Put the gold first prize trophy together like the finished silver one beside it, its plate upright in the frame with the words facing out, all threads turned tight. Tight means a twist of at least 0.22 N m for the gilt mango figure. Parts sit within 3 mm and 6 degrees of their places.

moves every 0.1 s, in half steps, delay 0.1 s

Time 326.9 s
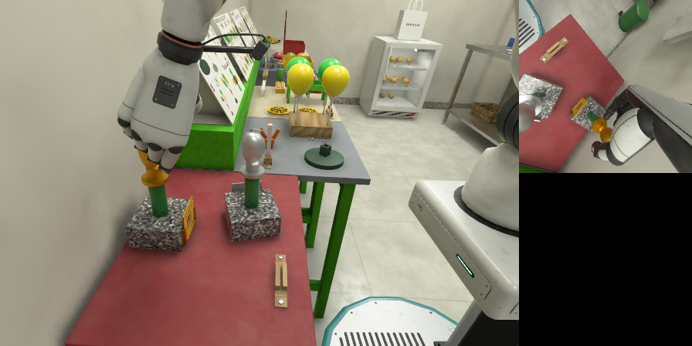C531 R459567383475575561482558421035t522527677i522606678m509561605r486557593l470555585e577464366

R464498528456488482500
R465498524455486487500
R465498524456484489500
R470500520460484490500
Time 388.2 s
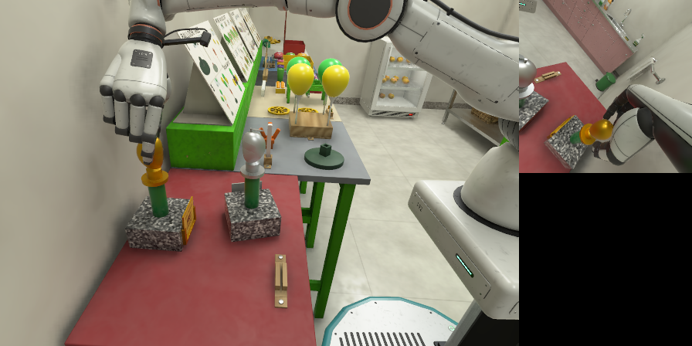C531 R447570387486599498515500401035t521527677i522605678m509561605r486557594l469556585e545502390

hold
hold
R504494499t500505500i499496500
R504492499t500506500i499495500
R504492499i500495500
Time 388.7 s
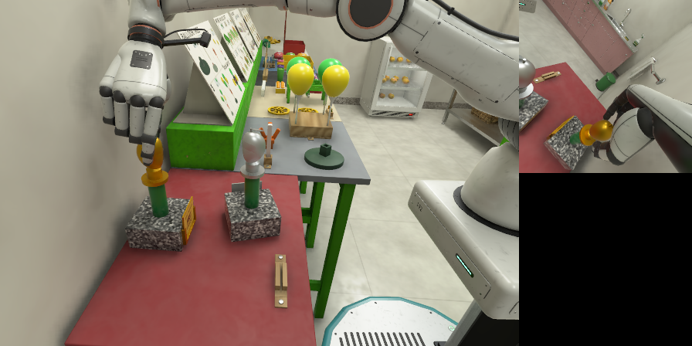C531 R447570386486599498515500401033t521529677i522604678m509561605r486557594l469556585e545502389

Rt500504500i500494500
Rt500504500i500494500
R502498499500502500500t500504500i500494500
R504500499500516500500t500499500i500494500
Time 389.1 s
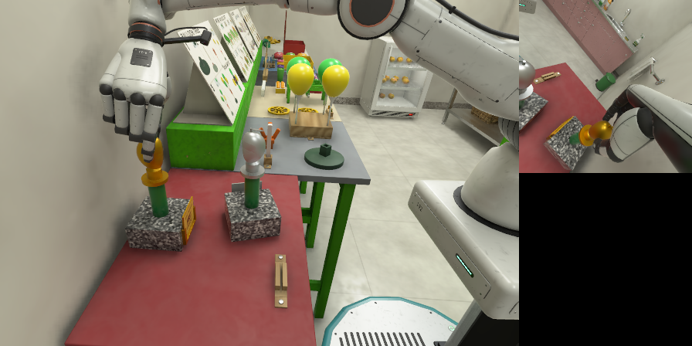C531 R447569386486599498515500401024t521534677i521597678m509561605r486557594l469556585e545501389

R504500499500532500500t500506498i501493498m500500499r500500499l501500499
R502500499501542502500t501514497i502487497m500500496r500500496l501500496
R500500500501548502500t502520495i503483495m500500495
R502500499501554502500i502483495m500500495r500500496l501501496
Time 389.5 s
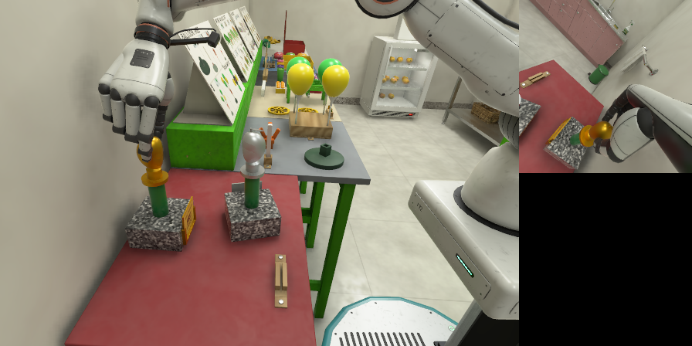C531 R447569386487599501494500400021t521536676i522594678m509562603r486557592l470556583e551492388

R502500499501560504500t502519496i502482495m500500495r500500496l501501496
R502500499501568504500m500500496r500500496
R502502499501574504500m500500496r500501496l500501497
R502502501501574504500m500500496r500501496l500501497
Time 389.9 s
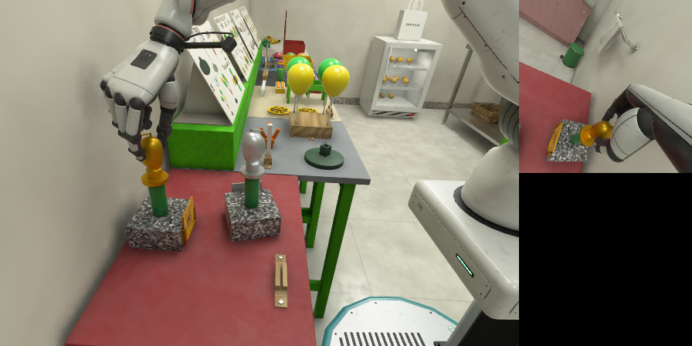C531 R447569386489599506451500413020t521537676i522594678m509562597r486557587l470557578e562477384

R502502501501570502500t503518496m500500496r500501496l500501497
R501502502501562502500m500501496r499501496l500501497
R502502501503556503500
R502502501503550503500t503517496i502481495m500502498r499502498l500501498
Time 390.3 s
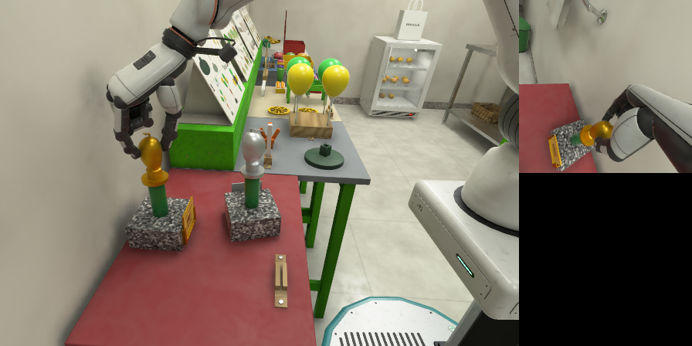C531 R447569386494599510414500449020t521538676i522595678m509562591r486558582l470558574e571468378

R502502501502544501500
R503502503502538499500
R503500503502524501500
hold
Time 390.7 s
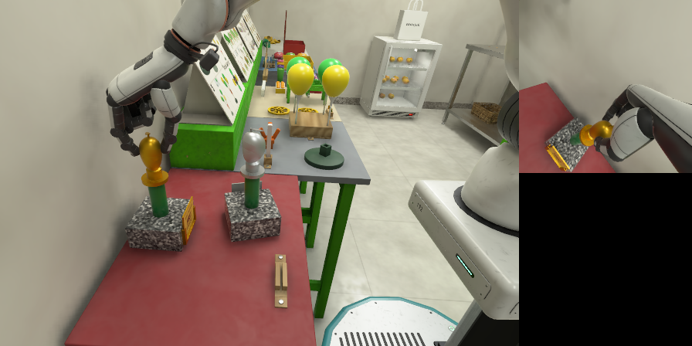C531 R447569386498599512402500481021t521538676i522595678m509564589r485560580l469559572e575465374

hold
R505500503502500499500
hold
hold
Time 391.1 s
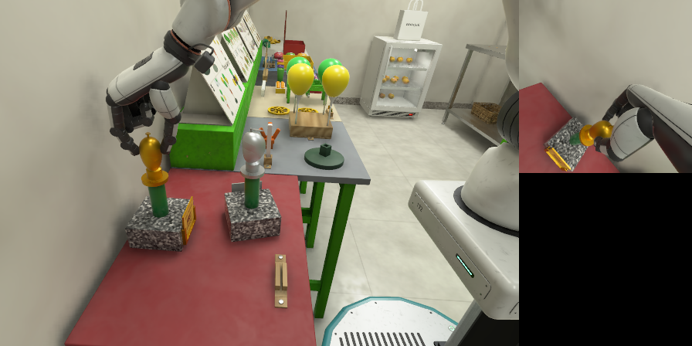C531 R447569386498599514401500485021t521538676i522595678m509564589r485560580l469559572e575465373

R503498503t502513497i501485496r500501499
R503496503t501505499i501494499
Rt500499500i500501500r500499500
R503496503500496500500r500499500
